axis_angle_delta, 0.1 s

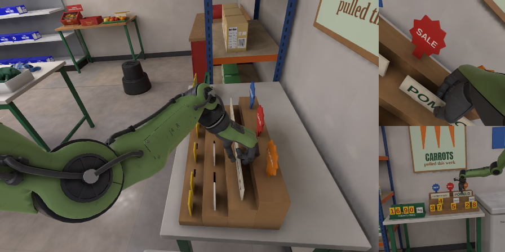R 458 -583 952, -8 -1 -100, 14 -99 0, 15, tips 15 31 124, 24 62 125, 7 62 126, -10 40 66. Base. Camera 75 -571 1387, 74 24 -63, 23 -97 -10

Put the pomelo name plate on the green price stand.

position: -0.1 0.0 -0.5; rotation: -0.21 -0.93 -0.29 0.8; gripper: 0.7; thumb: -0.1 0.3 0.0; index: 0.0 -0.4 0.0; middle: 0.0 -0.6 0.0; ring: 0.0 0.0 -0.1
base: 0.0 0.0 0.0
